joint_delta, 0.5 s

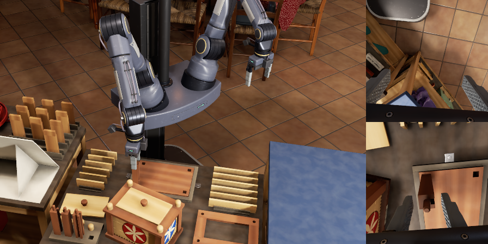R joints 29 16 -6 117 -24 38 -58, 328 -408 147, 0 1 -100, -66 75 0, 43. L joints -6 1 -1 120 -22 63 16, 332 239 282, 0 0 -100, 0 100 0, 110. Torso joints 477. Base. Camera 1396 -1118 1350, -59 52 -62, 63 77 4

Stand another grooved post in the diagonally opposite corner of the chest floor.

R551491501334569649361500 B500500500
